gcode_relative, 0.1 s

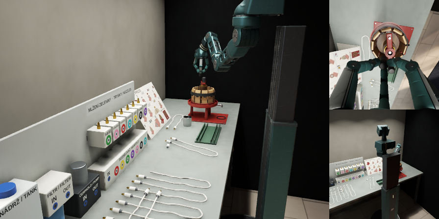R 331 -511 343, 1 2 -100, -89 46 0, 17, tips 0 -19 150, 14 8 150, -14 8 150. Base. Camera 175 1408 637, 20 -94 -29, -98 -21 -1

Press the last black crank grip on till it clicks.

G91 G1 X-3.8 Y-15.7 Z0.3 A-0.1 B0.4 C-3.6 S2.6
